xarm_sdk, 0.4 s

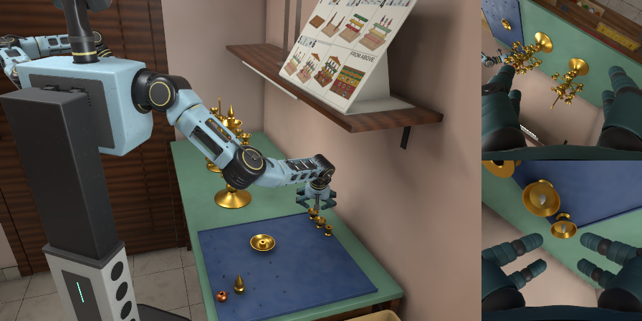R 373 -615 72, 40 6 -91, -15 99 0, 38, tips 19 -27 112, 19 27 112, -19 27 112, -19 -27 112. L 458 197 422, -1 -59 -81, 56 67 -49, 112, tips 19 66 131, 19 -66 131, -19 -66 131, -19 66 131. Base. Camera -689 -713 782, 84 30 -45, 34 -94 -1
right.set_servo_cartesian([372.7, -615.0, 72.2, 179.9, 24.1, -171.3])
right.set_gripper_position(293)
right.move_thumb(18.6, -27.3, 111.5)
right.move_index(18.6, 27.4, 112.0)
right.move_middle(-18.6, 26.9, 111.5)
right.move_ring(-18.6, -26.9, 111.5)
left.set_servo_cartesian([458.2, 196.7, 421.7, -148.6, 18.7, 151.0])
left.set_gripper_position(850)
left.move_thumb(18.6, 66.1, 131.0)
left.move_index(18.6, -66.1, 131.0)
left.move_middle(-18.6, -66.1, 131.0)
left.move_ring(-18.6, 66.1, 131.0)
base.move(0.0, 0.0, 0.0)

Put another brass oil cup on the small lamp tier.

right.set_servo_cartesian([374.1, -612.2, 73.4, 180.1, 24.0, -171.2])
right.set_gripper_position(296)
right.move_thumb(18.6, -28.0, 111.5)
right.move_index(18.6, 27.9, 112.5)
right.move_middle(-18.6, 26.8, 111.5)
right.move_ring(-18.6, -26.8, 111.5)
left.set_servo_cartesian([460.6, 200.4, 420.2, -148.4, 18.7, 151.0])
base.move(0.9, 1.7, -0.2)
